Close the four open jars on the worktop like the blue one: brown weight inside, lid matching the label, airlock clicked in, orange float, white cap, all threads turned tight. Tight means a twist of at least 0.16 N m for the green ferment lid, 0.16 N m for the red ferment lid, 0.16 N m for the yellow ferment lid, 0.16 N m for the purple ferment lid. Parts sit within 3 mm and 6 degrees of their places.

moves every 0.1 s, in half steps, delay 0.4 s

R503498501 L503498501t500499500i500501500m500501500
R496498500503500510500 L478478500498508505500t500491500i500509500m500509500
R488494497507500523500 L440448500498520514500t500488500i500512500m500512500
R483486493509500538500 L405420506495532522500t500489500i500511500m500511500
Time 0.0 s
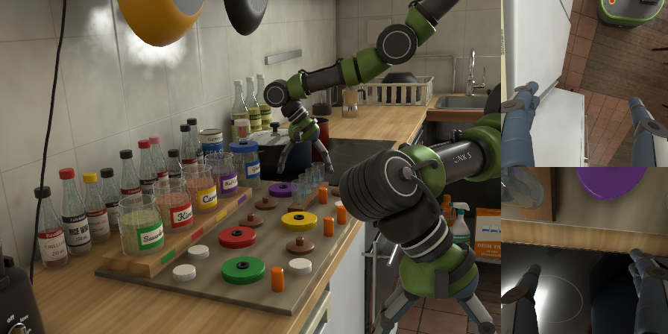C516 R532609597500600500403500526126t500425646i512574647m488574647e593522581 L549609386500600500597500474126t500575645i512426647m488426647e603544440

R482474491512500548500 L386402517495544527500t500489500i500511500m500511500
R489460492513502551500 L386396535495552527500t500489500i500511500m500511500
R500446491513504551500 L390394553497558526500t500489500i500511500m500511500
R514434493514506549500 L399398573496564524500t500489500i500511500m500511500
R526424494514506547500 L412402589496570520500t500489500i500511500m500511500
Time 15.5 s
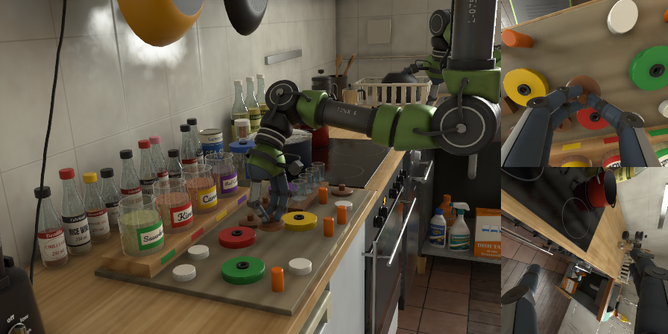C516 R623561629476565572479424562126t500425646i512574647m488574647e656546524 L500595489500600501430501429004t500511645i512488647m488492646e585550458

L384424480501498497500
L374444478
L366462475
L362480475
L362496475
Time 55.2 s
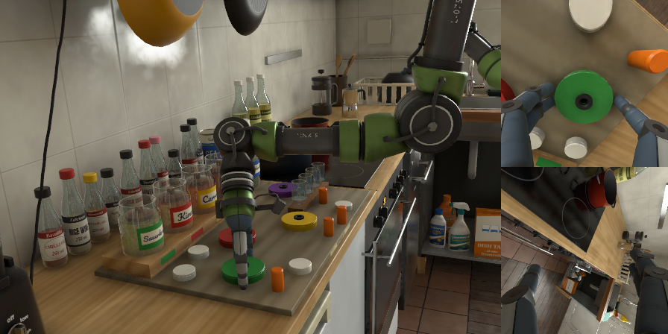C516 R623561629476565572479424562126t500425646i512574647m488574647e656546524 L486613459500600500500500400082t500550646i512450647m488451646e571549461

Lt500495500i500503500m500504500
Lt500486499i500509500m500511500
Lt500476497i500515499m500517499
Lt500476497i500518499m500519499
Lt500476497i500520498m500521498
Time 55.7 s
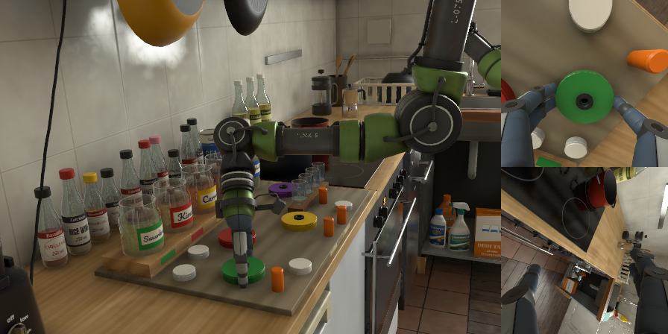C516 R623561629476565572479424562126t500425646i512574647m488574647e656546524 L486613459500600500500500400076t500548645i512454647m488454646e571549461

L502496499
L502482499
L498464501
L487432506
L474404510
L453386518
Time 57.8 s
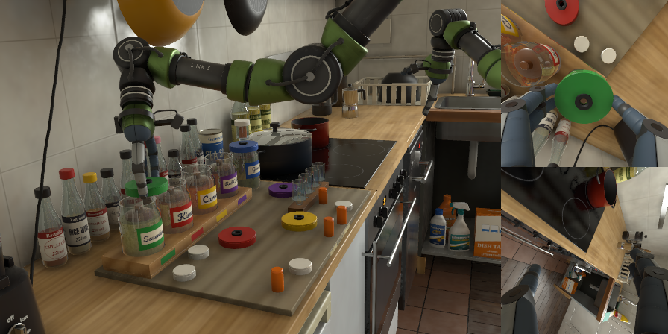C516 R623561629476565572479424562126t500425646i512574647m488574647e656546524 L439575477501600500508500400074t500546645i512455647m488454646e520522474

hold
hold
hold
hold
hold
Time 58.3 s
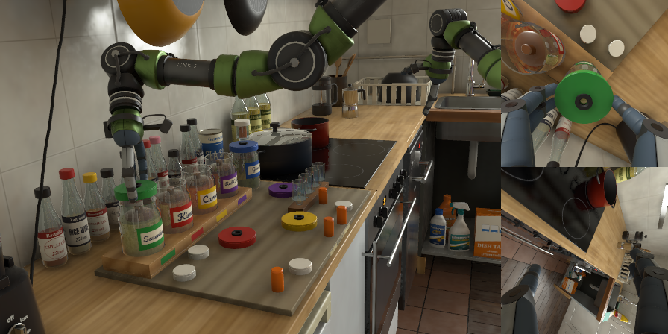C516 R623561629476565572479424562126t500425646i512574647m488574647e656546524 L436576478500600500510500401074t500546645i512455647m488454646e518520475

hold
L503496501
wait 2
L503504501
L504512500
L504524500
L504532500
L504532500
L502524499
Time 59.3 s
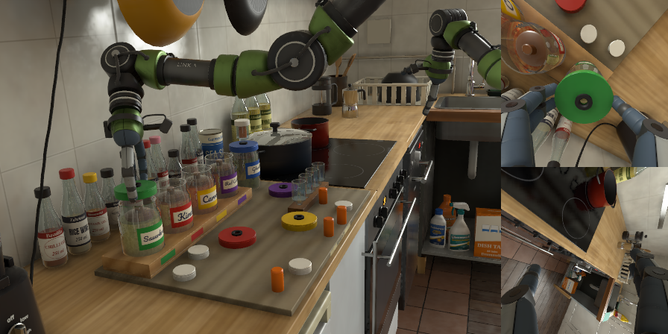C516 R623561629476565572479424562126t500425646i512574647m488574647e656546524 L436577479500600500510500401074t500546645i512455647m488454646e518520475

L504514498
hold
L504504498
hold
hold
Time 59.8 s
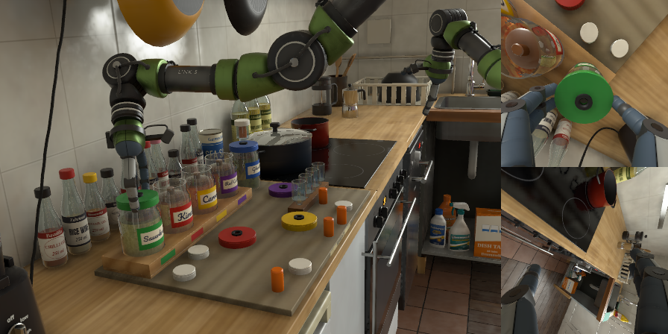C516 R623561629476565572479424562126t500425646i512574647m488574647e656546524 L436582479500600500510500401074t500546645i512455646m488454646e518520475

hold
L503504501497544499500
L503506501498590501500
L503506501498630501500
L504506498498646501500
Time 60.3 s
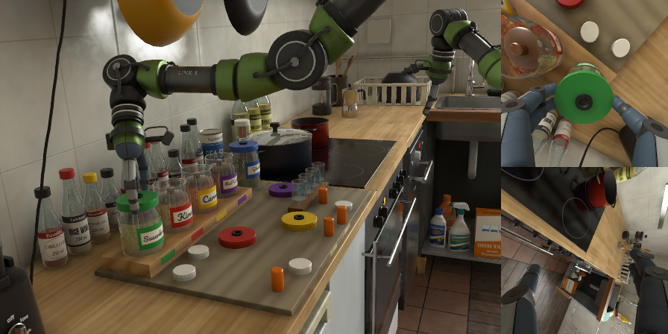C516 R623561629476565572479424562126t500425646i512574647m488574647e656546524 L436582479500600501510501401074t500546645i512455646m488454646e518520475

L504506498498652501500
L502506499498654501500
L503504501499656503500
L503504501499648503500
L502504499500610504500
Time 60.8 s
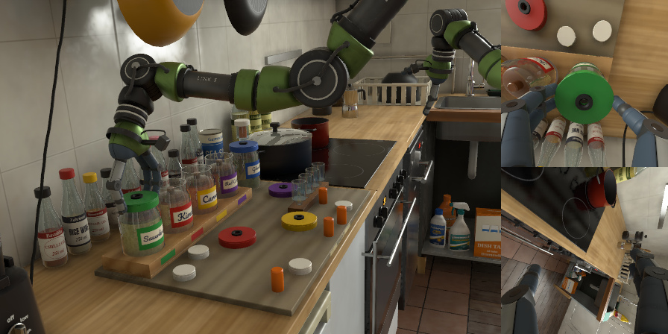C516 R623561629476565572479424562126t500425646i512574647m488574647e656546524 L436582479501600501441502420074t500546645i512455646m488455646e530531472

hold
L503502501500528504500
hold
hold
hold
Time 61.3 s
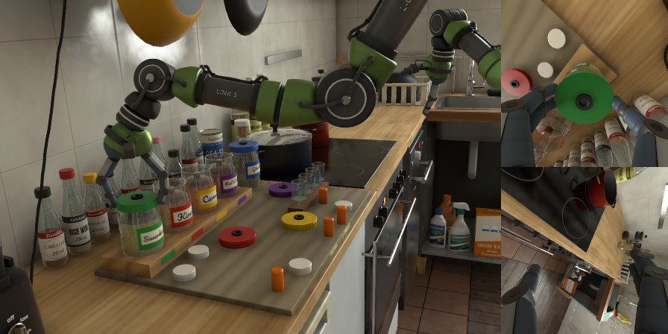C516 R623561629476565572479424562126t500425646i512574647m488574647e656546524 L436583479501600500400501493074t500546645i512455646m488455646e537537466

L504500498t500482498i500514499m500515499
L504496498t500494500i500505500m500505500
Lt500501500i500499500m500499500
L503496501500494500500t500502500i500498500m500498500
L504496500500456500500t500503500i500497500m500497500
L504496500500412500500t500503500i500496500m500496500
L504496498498374501500t500505500i500495500m500496500
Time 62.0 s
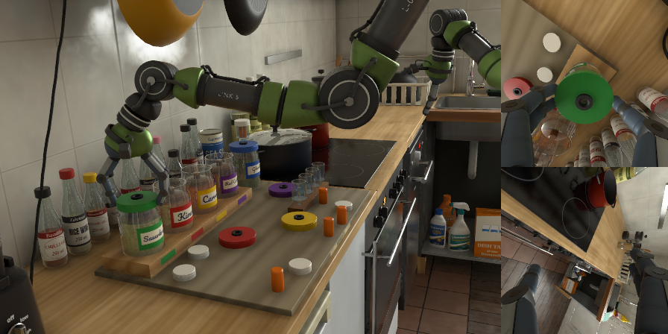C516 R623561629476565572479424562126t500425646i512574647m488574647e656546524 L436582479501600500400500496075t500547645i512454646m488454646e538537466

L502498499498356501500t500505500
L500496500497348504500t500502500
L498496501497346504500
L499496498496346502500
L501496497498354501500
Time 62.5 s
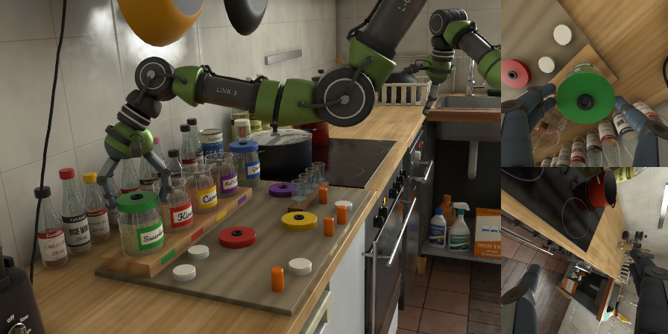C516 R623561629476565572479424562126t500425646i512574647m488574647e656546524 L436582479502600501411502454086t500553645i512449646m488449646e534534470

L503494496498392501500
L503494496498436501500
hold
hold
hold
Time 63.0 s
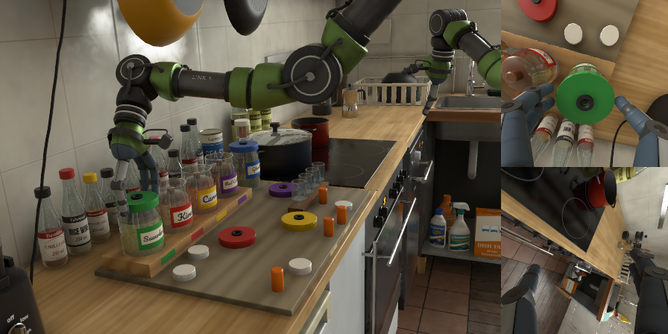C516 R623561629476565572479424562126t500425646i512574647m488574647e656546524 L436582479500600501498501400088t500554645i512448646m488449646e520523475

hold
Lt500494500i500505500m500505500
Lm500506500
Lt500494500i500506500
Lt500494500i500506500m500506500
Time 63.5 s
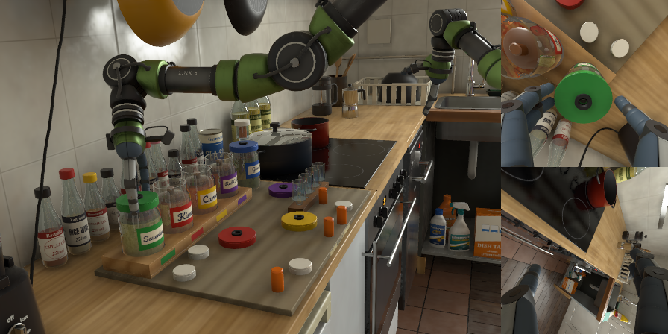C516 R623561629476565572479424562126t500425646i512574647m488574647e656546524 L436582478500600500511500401088t500554645i512448646m488449646e518520475

Lt500494500m500501500
Lm500504500
Lt500486500i500510500m500511500
Lt500477498i500517499m500518499
L502498499500508500500t500476497i500519499m500519499
L503504501500546500500t500476496i500520498m500521498
L503508501500590500500
L503508501500626500500
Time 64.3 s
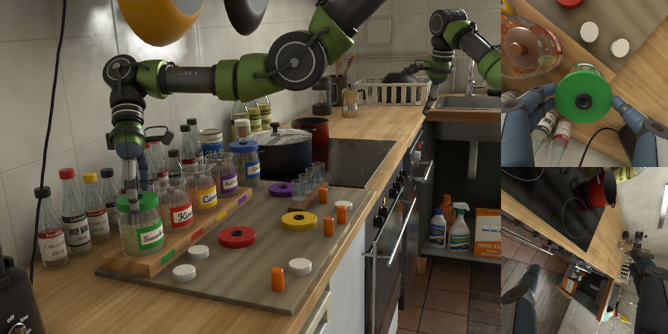C516 R623561629476565572479424562126t500425646i512574647m488574647e656546524 L436582478500600500510500401074t500545645i512454646m488454646e518520475

L503508501500644500500
L503506501498652501500
L503506501498654501500
L503506501499654503500
L503506501499646503500
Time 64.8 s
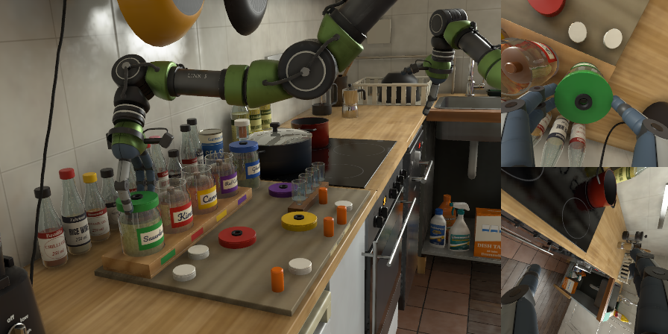C516 R623561629476565572479424562126t500425646i512574647m488574647e656546524 L436582478500600501467501406074t500545645i512455646m488454646e527528473

L503504501502608504500
L503504501502564504500
hold
hold
hold
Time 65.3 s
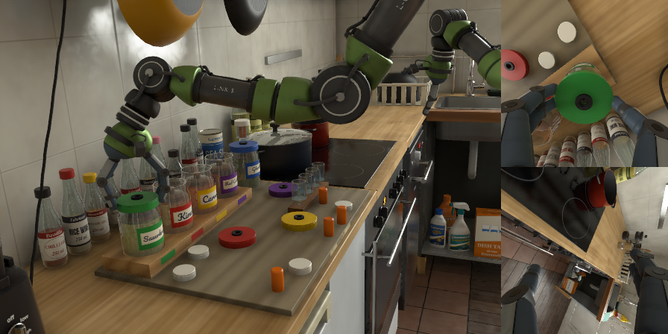C516 R623561629476565572479424562126t500425646i512574647m488574647e656546524 L436583479501600499401501484074t500546645i512455646m488455646e537536467

L503504501500502500500
hold
hold
L504500500t500481498i500514499m500515499
L504498500t500494500i500505500m500505500
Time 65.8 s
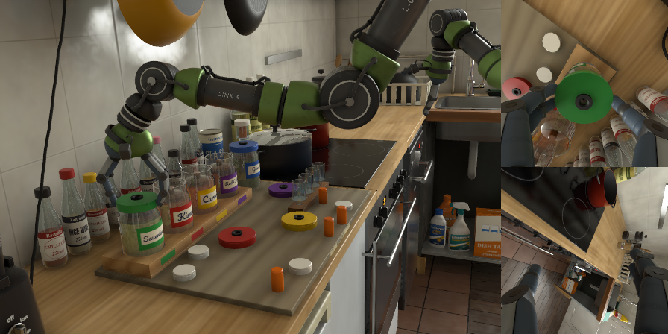C516 R623561629476565572479424562126t500425646i512574647m488574647e656546524 L436583479500600500400500496074t500546645i512455646m488454646e538537466

L504496500t500501500i500499500m500499500
L504496500500492500500t500502500i500498500m500498500
L504498500500454500500t500503500i500497500m500497500
L504498500500410500500t500503500i500496500m500496500
L502498499500374500500t500506500i500495500m500495500
L502496499498356501500m500497500
L499496498498350501500t500502500i500498500
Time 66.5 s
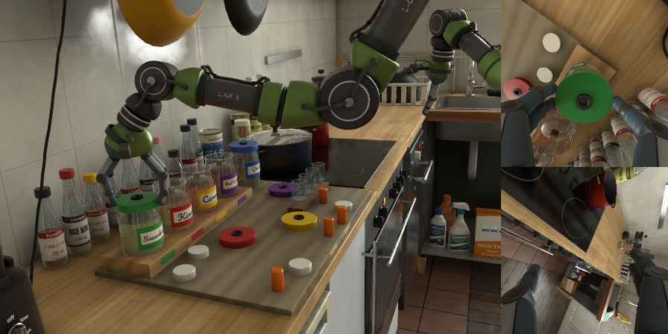C516 R623561629476565572479424562126t500425646i512574647m488574647e656546524 L436583479501600500400501491079t500549645i512452646m488452646e538537466

L500496500497348504500t500500501
L499496498496346502500
L502496499496354502500
L501494497496392502500t500499500
L503494496498436501500
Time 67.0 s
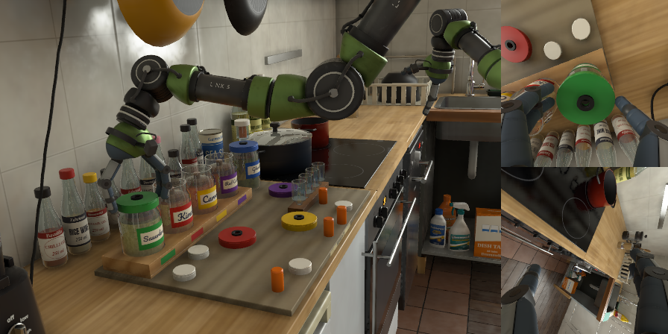C516 R623561629476565572479424562126t500425646i512574647m488574647e656546524 L436583479502600501437502423089t500554645i512448646m488448646e529531472

hold
hold
hold
hold
Lt500496500i500505500m500505500
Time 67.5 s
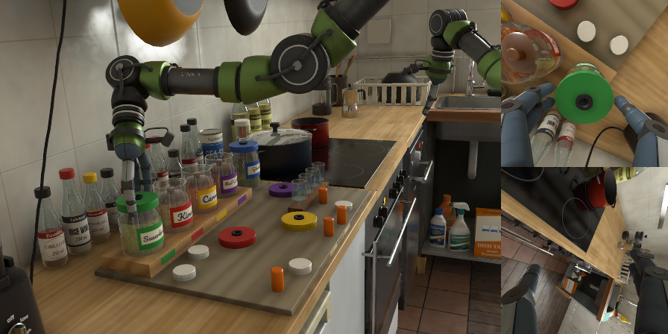C516 R623561629476565572479424562126t500425646i512574647m488574647e656546524 L436583478500600500509500400087t500553645i512448646m488448646e519521475

Lt500495500i500506500m500506500
Lt500495500i500506500m500506500
Lt500495500i500506500m500506500
Lt500495500i500500501m500500501
Li500504500m500504500
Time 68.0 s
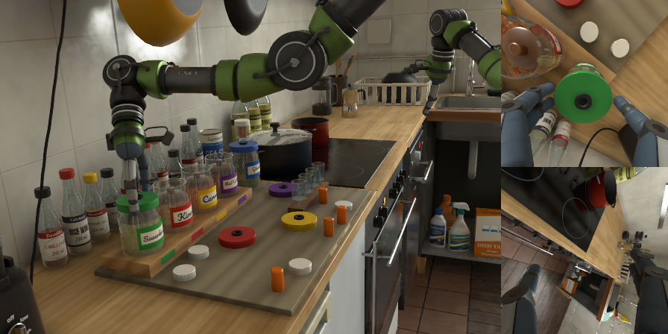C516 R623561629476565572479424562126t500425646i512574647m488574647e656546524 L436582478500600500510500401081t500550645i512451646m488452646e518520475

Lt500487499i500511500m500511500
Lt500479498i500519499m500519499
L503500501500508500500t500477497i500520498m500520498
L503504501500544500500t500476497i500521498m500521498
L503508501500590500500i500520498
L503508501500626500500m500520498
L503508501498644501500
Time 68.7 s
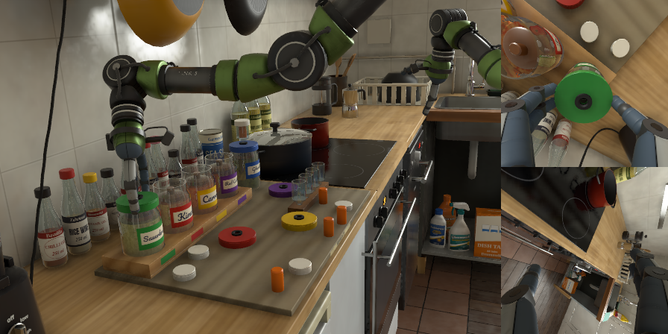C516 R623561629476565572479424562126t500425646i512574647m488574647e656546524 L436582479500600501510501400074t500546645i512454647m488454647e518521475

L503506501498652501500
L503506501498654501500
L503506501499654503500
L503506501501648502500
L502504499502608504500
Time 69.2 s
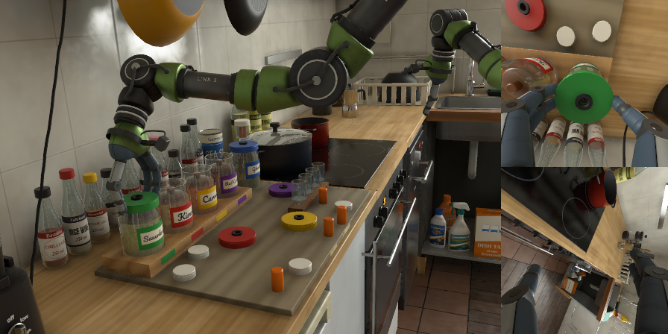C516 R623561629476565572479424562126t500425646i512574647m488574647e656546524 L436583479501600501432501426074t500546645i512455646m488455646e530531472

L502504499502564504500
hold
hold
L503504501500504500500
hold
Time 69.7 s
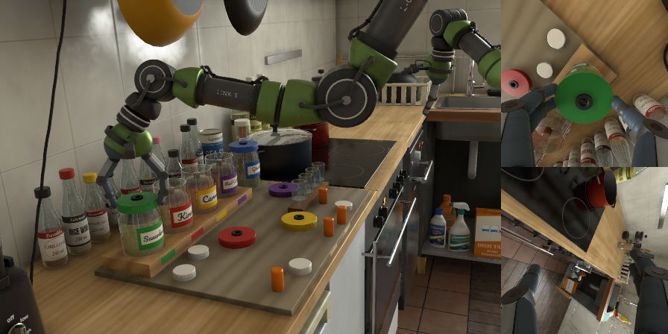C516 R623561629476565572479424562126t500425646i512574647m488574647e656546524 L436583479500600500400500493074t500546645i512455646m488455646e538537466

hold
L503500501t500482498i500515499m500515499
L504498500t500494500i500505500m500505500
Lt500501500i500499500m500499500
L504498500500492500500t500502500i500498500m500498500
L504498500500454500500t500503500i500497500m500497500
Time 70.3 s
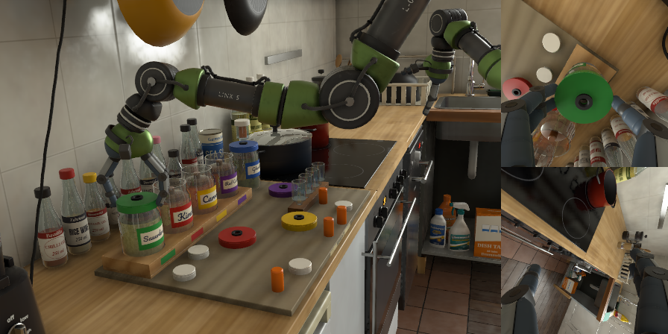C516 R623561629476565572479424562126t500425646i512574647m488574647e656546524 L436583479500600500400500496075t500547645i512454646m488454646e538537466

L504498500500410500500t500503500i500496500m500496500
L502498499500374500500t500505500i500496500m500495500
L500496500498356501500i500497500
L499496498499350503500m500498500
L500494500497348504500t500500501
L501496497496346502500t500499500
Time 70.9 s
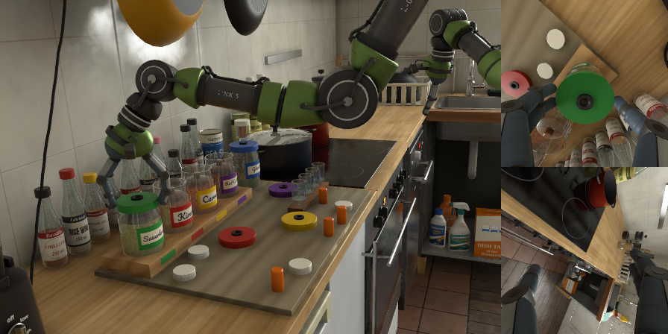C516 R623561629476565572479424562126t500425646i512574647m488574647e656546524 L436583479501600500408501462085t500552645i512450646m488450646e536536468

L501496497496354502500t500499500
L503494496496392500500
L503494496497436499500
hold
hold
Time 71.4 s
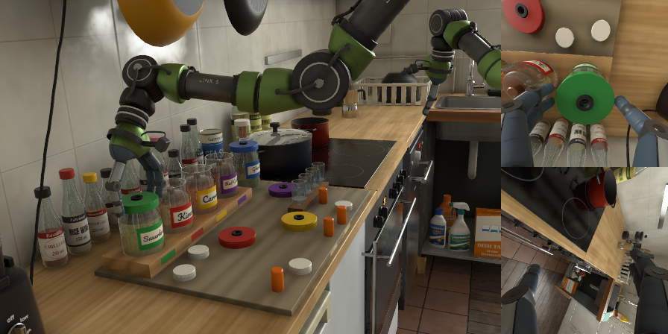C516 R623561629476565572479424562126t500425646i512574647m488574647e656546524 L436583479500600501483501402087t500553645i512448646m488448646e523525474

hold
hold
Lt500495500i500505500m500505500
hold
Lt500495500i500505500m500506500
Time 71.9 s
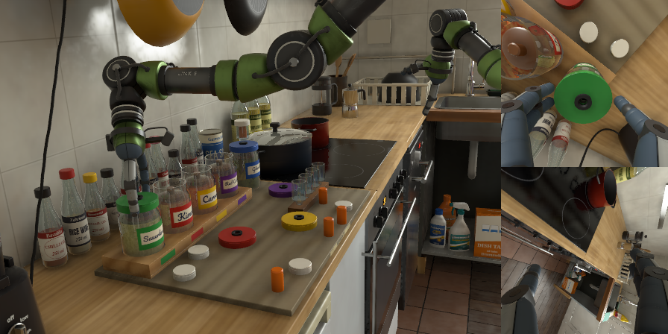C516 R623561629476565572479424562126t500425646i512574647m488574647e656546524 L436583478501600500511500401087t500553645i512448646m488448646e518520475

Lt500495500i500505500m500506500
Lt500495500i500501500m500501500
Lt500495500i500504500m500504500
Lt500486499i500511500m500511500
Lt500478497i500518499m500518499
L503500501501508502500t500477497i500519499m500519499
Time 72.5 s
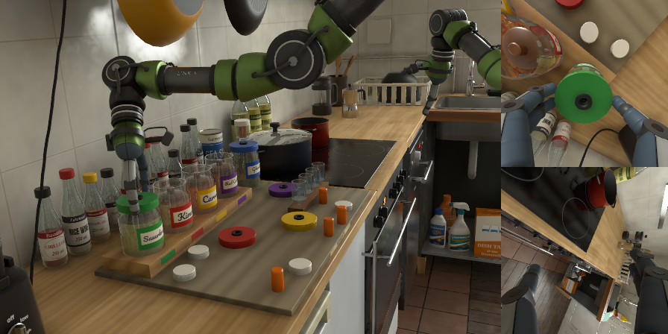C516 R623561629476565572479424562126t500425646i512574647m488574647e656546524 L436583478501600500510500401075t500546645i512453646m488453646e518520475

L503510501501546502500t500476496i500521498m500521498
L503522501501590502500t500476497
L503524501500626500500
L503522501500644500500
L503520501497652499500
L503520501498654501500
L503520501498656501500
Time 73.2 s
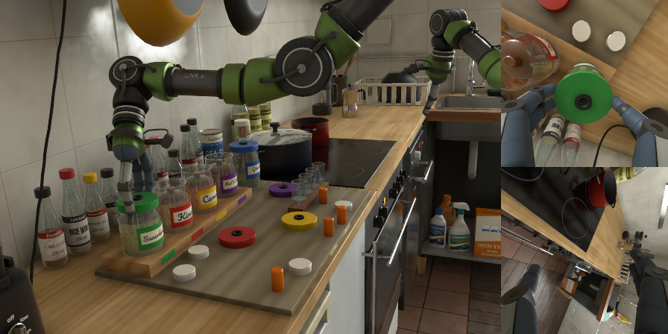C516 R624561629476565572479424562126t500425646i512574647m488574647e656546524 L436583478500600501467501406074t500546645i512454646m488454646e524526474

L504518500501648502500
L502518499501610502500
hold
hold
hold
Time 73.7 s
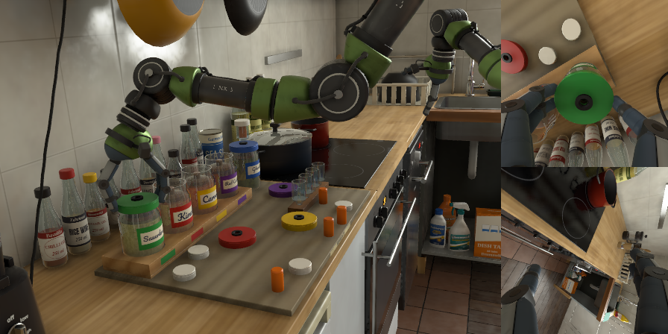C516 R624561629476565572479424562126t500425646i512574647m488574647e656546524 L436584479501600500403501477074t500546645i512454646m488455646e536536468

hold
hold
L504508498t500481498i500514499m500514499
L504500498t500494500i500505500m500505500
L504498498t500501500i500499500m500499500
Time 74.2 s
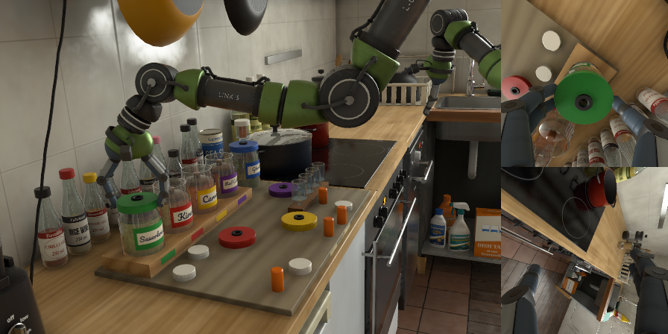C516 R624561629476565572479424562126t500425646i512574647m488574647e656546524 L436584479500600500400500494074t500546645i512454646m488455646e538537466

L505496497t500502500i500498500m500498500
L505482497t500503500i500497500m500497500
L506466499t500504500i500497500m500497500
L512452501500490500500t500508500i500494500m500494500
L520448506500476500500t500506501
L537458513500462500500m500497501
